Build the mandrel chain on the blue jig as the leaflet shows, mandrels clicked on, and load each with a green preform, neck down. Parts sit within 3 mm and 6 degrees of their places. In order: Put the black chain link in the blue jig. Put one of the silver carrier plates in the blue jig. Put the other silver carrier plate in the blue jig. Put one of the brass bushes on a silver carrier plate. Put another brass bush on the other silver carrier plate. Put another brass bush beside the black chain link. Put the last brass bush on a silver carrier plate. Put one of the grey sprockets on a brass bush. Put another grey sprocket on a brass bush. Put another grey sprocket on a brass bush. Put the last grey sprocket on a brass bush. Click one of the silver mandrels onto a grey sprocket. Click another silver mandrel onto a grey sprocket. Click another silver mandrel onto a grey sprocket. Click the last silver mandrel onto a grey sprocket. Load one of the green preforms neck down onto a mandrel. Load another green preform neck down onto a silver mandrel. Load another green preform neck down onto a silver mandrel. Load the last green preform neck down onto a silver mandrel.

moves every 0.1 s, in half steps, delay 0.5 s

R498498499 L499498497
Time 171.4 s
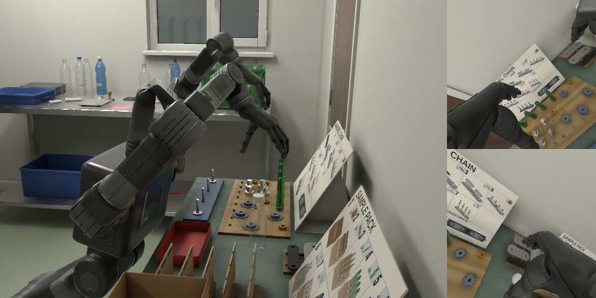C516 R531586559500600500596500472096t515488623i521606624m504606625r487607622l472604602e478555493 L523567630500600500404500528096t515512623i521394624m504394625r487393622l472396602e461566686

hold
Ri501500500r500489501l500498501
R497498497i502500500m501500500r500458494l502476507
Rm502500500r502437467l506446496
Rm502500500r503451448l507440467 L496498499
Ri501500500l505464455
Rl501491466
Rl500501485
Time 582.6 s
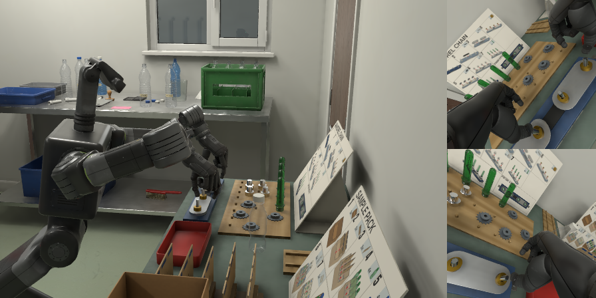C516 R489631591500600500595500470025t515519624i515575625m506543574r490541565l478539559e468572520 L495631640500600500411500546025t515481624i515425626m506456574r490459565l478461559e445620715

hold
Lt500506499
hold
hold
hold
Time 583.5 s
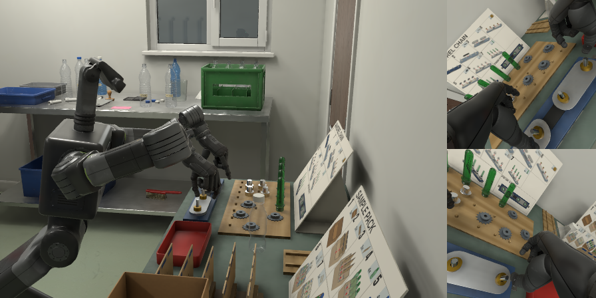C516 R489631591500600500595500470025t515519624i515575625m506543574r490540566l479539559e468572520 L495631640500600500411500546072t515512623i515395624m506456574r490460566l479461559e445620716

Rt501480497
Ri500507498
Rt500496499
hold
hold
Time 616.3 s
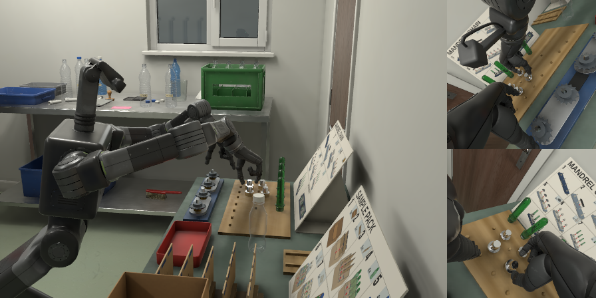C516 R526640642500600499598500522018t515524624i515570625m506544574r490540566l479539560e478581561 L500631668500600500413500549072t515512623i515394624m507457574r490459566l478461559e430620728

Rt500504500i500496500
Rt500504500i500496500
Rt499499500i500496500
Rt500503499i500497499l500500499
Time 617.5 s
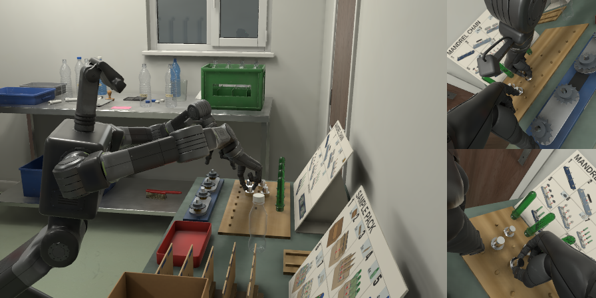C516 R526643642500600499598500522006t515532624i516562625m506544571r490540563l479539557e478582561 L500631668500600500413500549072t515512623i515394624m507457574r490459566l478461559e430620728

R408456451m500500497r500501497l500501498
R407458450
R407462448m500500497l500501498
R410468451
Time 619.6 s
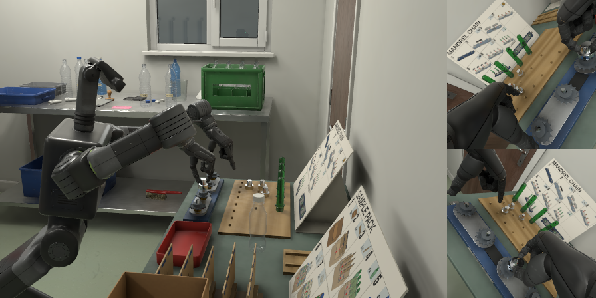C516 R485629620500600499598500522006t516532624i516562625m507545562r490543556l478542551e470564537 L500631668500600500413500549072t515512623i515394624m507457574r490459566l478461559e430620728

R499500497 L499496497
hold
hold
R499512497t503517494i502483494
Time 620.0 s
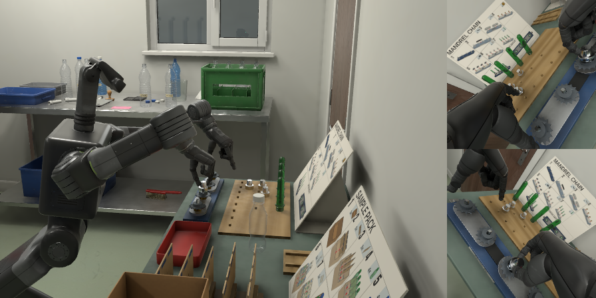C516 R485632620500600499598500522006t516532624i516562625m507545562r490543556l478542551e470564538 L499631668500600500413500549072t515512623i515394624m507457574r490459566l478461559e430620728

R499524497t503518494
R497530497i502483494
R497532495
R497534495t500518494i503483494
R497536495
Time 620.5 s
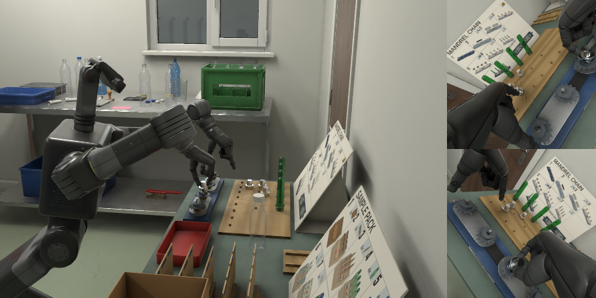C516 R485632620500600500598500522006t516532624i516562625m507545562r490543556l478542551e470565538 L499631668500600500413500549072t515512623i515394624m507457574r490459566l478461559e431620728

hold
R497534495
R497522495
R497508495
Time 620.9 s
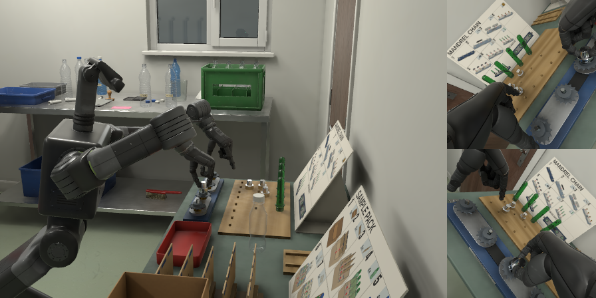C516 R486633620501600501598498522006t517532624i516561625m507545562r490543556l478542551e471566538 L499631668500600500413500549072t515512623i515394624m507457574r490459566l478461559e431620728

R497496495
R497488495
R497486495
hold
hold
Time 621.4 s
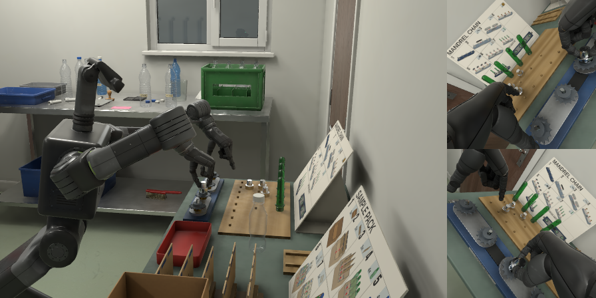C516 R486633620501600500598499522006t516532624i516561625m507545562r490543556l478542551e471566538 L499631668500600500413500549072t515512623i515394624m507457574r490459566l478461559e431620728

hold
hold
L504500495500502500500t500495502i500505502
L511500493500504500500t500489502i500511502
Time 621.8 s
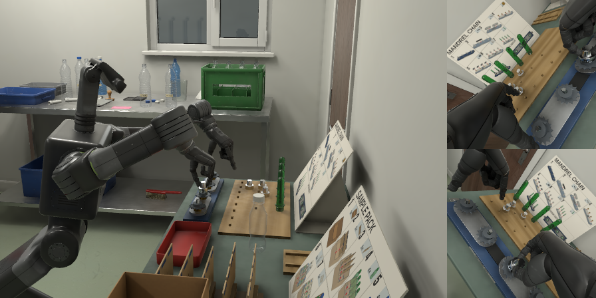C516 R485632620499600499598501522006t517532624i516561625m507545562r490543556l478542551e471565538 L500631668499600500413500549072t515512623i515394624m507457574r490459566l478461559e431620728

L516500490500506500500t500488501i500513501
L520500489501506498500t500489500i500512500
L523500488501508498500i500511500
L527500487500510500500i500512500
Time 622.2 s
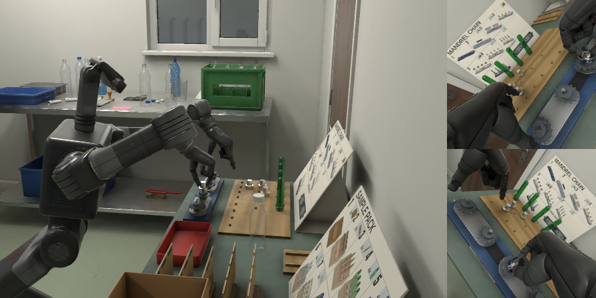C516 R485632620500600499598501522006t517533624i516562625m507545562r490543556l478542551e470565538 L500631668500600500413500549070t515511623i515395624m507457574r490459566l478461559e431620728

L529500486502510501500t500497498i500512500
L532502485502510501500t500491500i500506500
L532502485501510498500t500488500i500505500
L532500485501512498500t500488500
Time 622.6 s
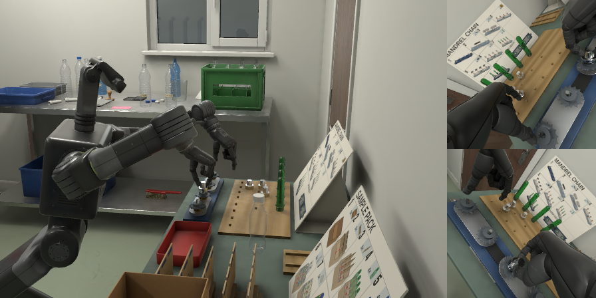C516 R485632620500600499598501522006t517533624i516562625m507545562r490543556l478542551e470565538 L504631667500600500415500553049t515497627i515411625m507457574r490459566l478461559e433620727

L529500486501512498500t500501500i500503500
L530500484500510500500t500496500i500509499m500500499r500500499l501500499
L532502485500510500500t500497500i500501500m499500500r500500501l501500500
L532502485501512498500t500495500
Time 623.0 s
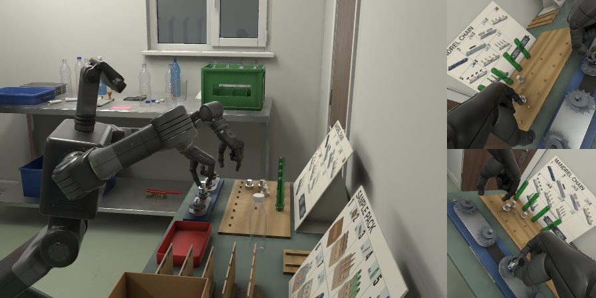C516 R485632620500600499598501522006t517533624i516562625m507545562r490543556l478542551e470565538 L511632664500600500420500560033t515488625i515423625m507457574r490459566l478461559e439620721

L529502486501512498500m500500501l500500501
L528500485500510500500
L525502487500508500500
Ri503481493 L522506490501508498500
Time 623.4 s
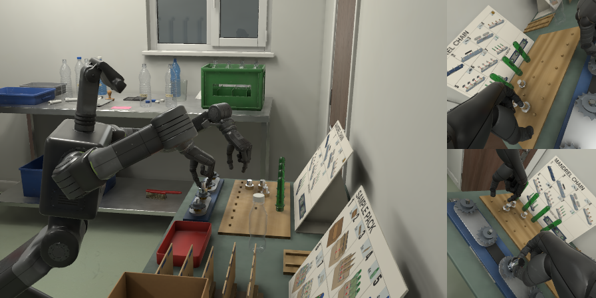C516 R485632620500600499598501522006t517533624i516562625m507545562r490543556l478542551e470565538 L518633661499600500425500566024t515483625i515430625m506457573r490459565l479461559e444620716

L515508492
L510508495
L504504495500502500500
hold
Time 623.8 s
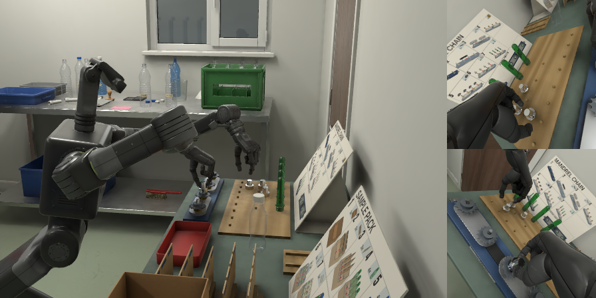C516 R485632620500600499598501522006t517533624i516562625m507545562r490543556l478542551e470565538 L524634659500600500430500571024t515481625i515427625m506457574r490459566l479461560e449619711

hold
hold
hold
hold
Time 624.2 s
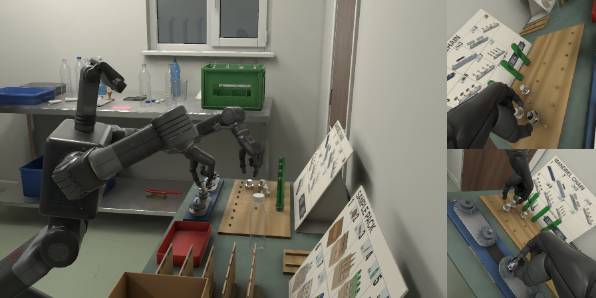C516 R485632620500600499598501522006t517533624i516562625m507545562r490543556l478542551e470565538 L527636658500600500432500573024t515481625i515427625m506457574r490459566l479461560e450619709

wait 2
R499492496t500509497i501490497 L497516497t500494500i500505500e494504505
R499494496t500501500i500499500 L497534497
Rt500499500i500501500 L497540497t500494500i500505500
Rt500499500i500501500 L499532497t500495500i500505500
Rt499498500i500502500 L500518500t500495500i500505500
Rt499498500i500502500 Lt500495500i500505500
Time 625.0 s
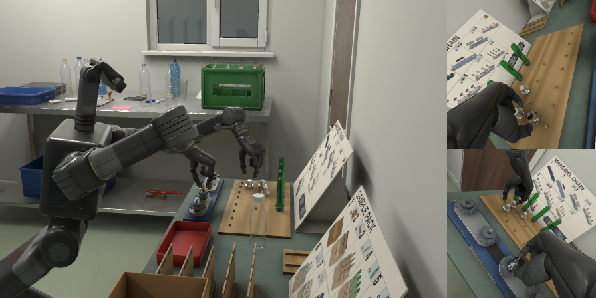C516 R485632620500600499598501522006t517533624i516562625m507545562r490543556l478542551e470565538 L527636658500600500432500574024t515480625i515427625m506457574r490459566l479461560e450620710

Rt499491500i500508500m500499504r500498503l500499503 Lt500495500i500506500
Rt498490500i499508500m500498507r500499503 Lt499495500i500506500
Rm500498508r500498506l501498506 Lt500496499i500505499r500500499
Rt499497500i499503500m500500506r500499504l501500503 Lt501489496i502510496m500500498r500500497l500500498
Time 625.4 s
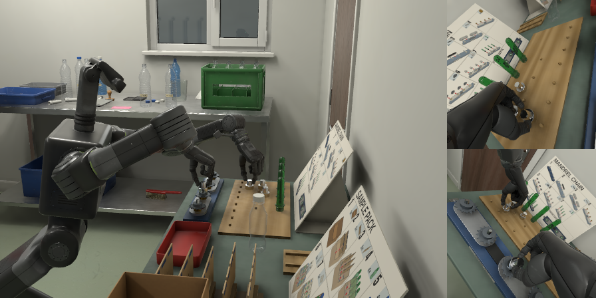C516 R485632620500600499598500522009t518530624i516564626m507545562r490543556l478542551e470565537 L527643658500600500432500574012t515472625i516433626m506457574r490459566l479461560e448623710

Rm500501505r500500503l500500503 Lt502483494i503516494m500500497
R498494499r500500502l500500502 Lt502482494i503516494m500500497r500500497l501500497
R498478499r500500502 L497496497t502482494i503517494m500500497r500500497
R502460501r500500502 L497492497i502517494m500500497r500500497l501500498
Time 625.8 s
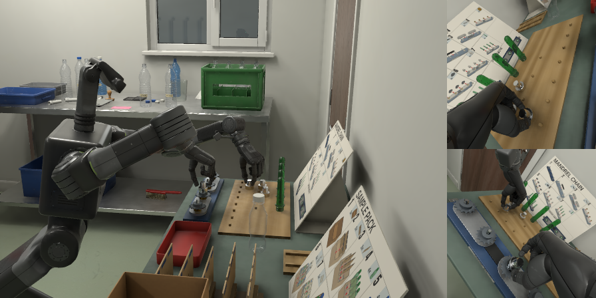C516 R485632620500600499598500522021t516521624i516572626m507543568r490542559l478541554e470565537 L527644658500600500432500574007t515469625i515437626m506457574r490459566l479461560e448623710

R521448506501500498500l501500501 L499476497m500500497r500500497l500500498
R547450517502500494500r500499501 L496456499500498500500m500500497r500500497l500500498
R574474525502500494500e505502518 L477438506500490500500
R589500532502500494500r500499501l500499501 L454430513500482500500m500500497r500499497l500499498
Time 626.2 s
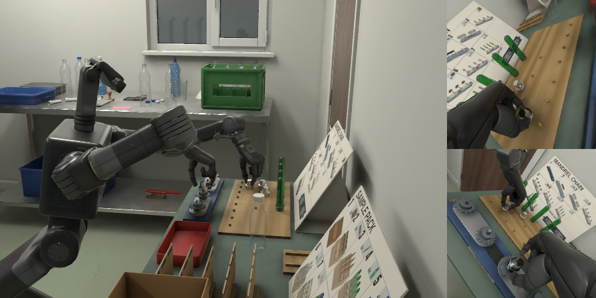C516 R486632620500600499598500522024t515520624i515574626m507544573r490541563l478540558e470565537 L527644658500600500432500574006t515468624i516438625m506457572r490459563l479461557e448623710

R598516534502500492500 L425440525500474500500
R600522537502500492500 L402462533500472500500m500500497l500499498
R598522536502500492500 L392478538500472500500m500499498r499499499
R598522536503500490500 L393482536500474500500
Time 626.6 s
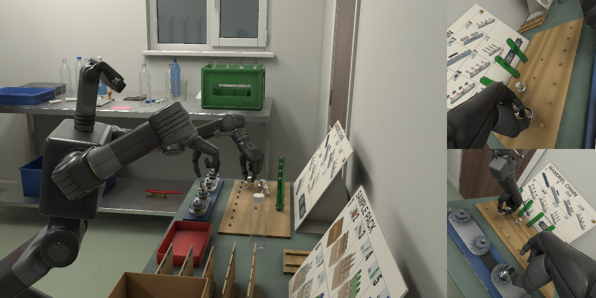C516 R492622622502600500598498522024t515520624i515574626m507544574r490541565l479540559e469563539 L526638658500600500431500573006t515468624i515438625m507456567r490460559l479460554e449620711

R596522534503500490500 L405492531499476502500m500499499r499499499l500499499
R597526532502500492500 L420500523501482503500e438492544
R585528528504500493500 L452502512501490503500
R566528523 L482500503
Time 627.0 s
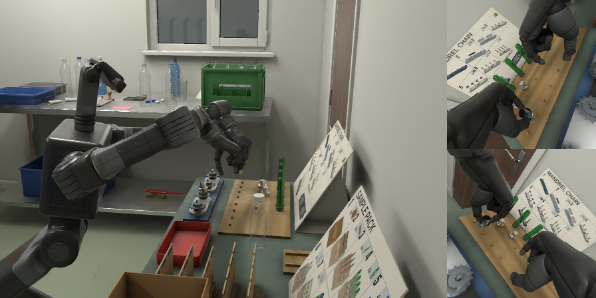C516 R513625630506600501597494522024t515520624i515574626m507544574r490540566l478539560e474569547 L511629664501600500419500559006t515468624i515438625m507456564r491459557l479459552e437619723

R538518512501500496500 L497498497499500502500
R514508502
hold
hold
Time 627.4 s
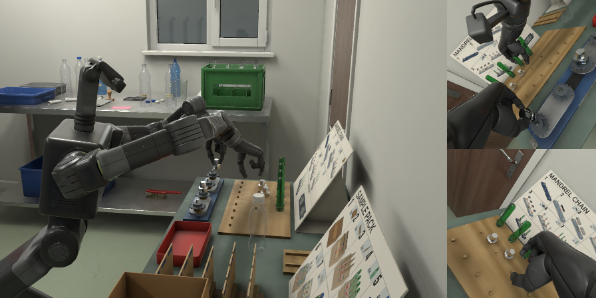C516 R533630637510599502597489522024t515520624i515574626m507544574r490540566l478539560e477578557 L493628670501600501411501546006t515468624i515438625m507455563r490458556l478458551e425617732

hold
hold
L501502498
L499504497
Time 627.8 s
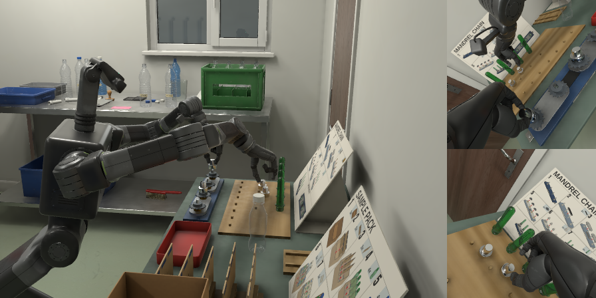C516 R540634640512599503597488522024t515520624i515574626m507544574r490540566l478539560e478581560 L492628670500600500411500546006t515468624i515438625m507455563r490458556l478458551e425617732

L499508497
L496508499
L498508499
L499508497
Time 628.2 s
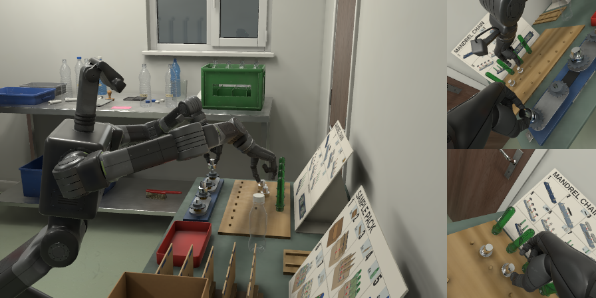C516 R540634640512599503597487522024t515520624i515574626m507544574r490540566l478539560e478581560 L492628670500600500411500546006t515468624i515438625m507455563r490458556l478458551e425618732

L499510497
L497506497
hold
hold
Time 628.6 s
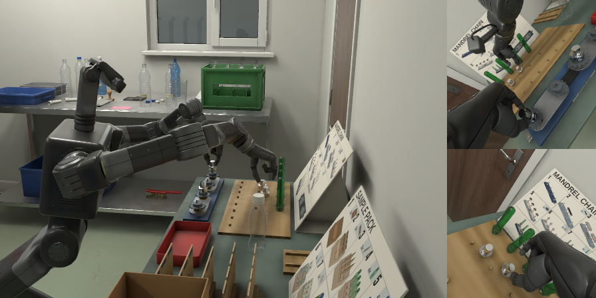C516 R540634640512599503597487522024t515520624i515574626m507544574r490540566l478539560e478581560 L492630670500600500411500546006t515468624i515438625m507455563r490458556l478458551e424618733

L499508497t502481494i503519493r500499500
L499518497t503480493
L498526499
L498532499
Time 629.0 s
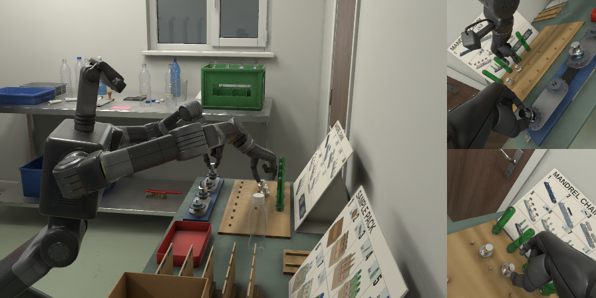C516 R540634640512599503597487522024t515520624i515574626m507544574r490540566l478539560e478581560 L492632670500600500411500546006t515468624i515438625m507455563r490458556l478458551e424619733

L498532499
L496534499
hold
L496532499
